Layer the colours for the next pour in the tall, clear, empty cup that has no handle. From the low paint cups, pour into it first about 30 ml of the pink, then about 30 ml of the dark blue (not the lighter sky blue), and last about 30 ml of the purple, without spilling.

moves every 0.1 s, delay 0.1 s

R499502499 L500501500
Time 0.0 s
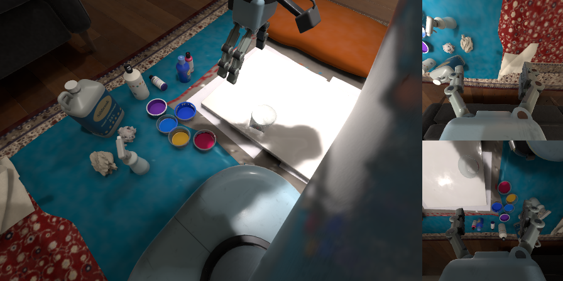C565 R517572333499600500436500423104e596508323 L375572261500600501436501423104e432542212 E450565

R499505499e500496508 L500505500
R500512499e499499511 L501514499e499511501
R500521499499500499500e499504514 L501523499e499519501
R499525499e498507514 L502531498499500499500e499524501
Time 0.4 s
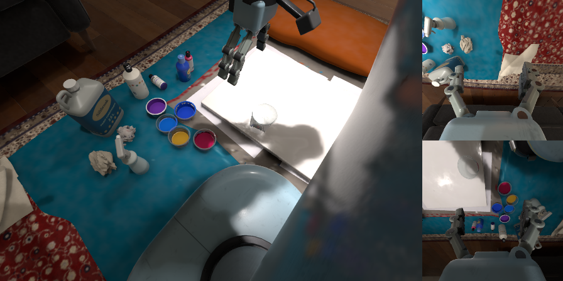C565 R516577333500600499435499424104e595512324 L374579262500600500435501424104e431548213 E450565

R498526500e498507514 L504537497498500498500e500525500
R498522500e498500520 L506536496498500497500e500524500
R498515500501500501500e497486532 L505526496498500498500e499522501
R497506500e497483527 L501511498
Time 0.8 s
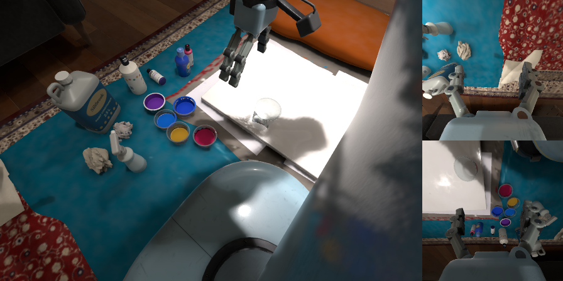C566 R521577332500600499435500424104e599506329 L381584259504600497435500424104e437550212 E450565

hold
hold
hold
hold
